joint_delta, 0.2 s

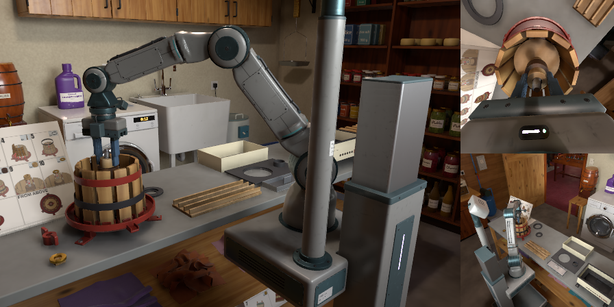R joints -53 31 -9 80 5 69 97, 448 414 950, 0 0 -100, -81 -59 0, 39. Torso joints 402. Base. Camera -539 772 1265, 74 -61 -28, -63 -78 1

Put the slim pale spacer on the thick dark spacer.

R503499502502504497497523
